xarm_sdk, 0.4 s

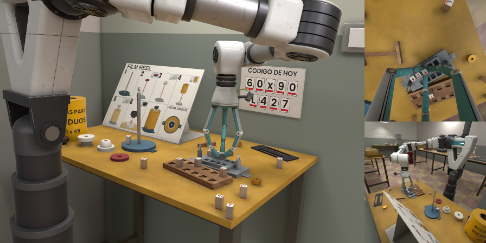R 481 -176 842, -1 -1 -100, -85 -53 2, 15, tips 0 -15 199, 10 6 199, -12 8 199. Base. Camera -329 -737 1162, 73 65 -23, 67 -74 3
arm.set_servo_cartesian([480.5, -175.8, 842.3, 178.9, -0.3, -57.7])
arm.set_gripper_position(71)
arm.move_thumb(0.0, -14.9, 198.8)
arm.move_index(10.1, 5.7, 198.7)
arm.move_middle(-12.3, 7.8, 199.4)
base.move(0.0, 0.0, 0.0)

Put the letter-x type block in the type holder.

arm.set_servo_cartesian([480.8, -175.8, 841.9, 178.9, -0.3, -57.7])
arm.set_gripper_position(52)
arm.move_thumb(0.0, -12.5, 198.1)
arm.move_index(10.0, 5.8, 198.4)
arm.move_middle(-10.2, 5.7, 198.9)
base.move(0.0, 0.1, 0.0)
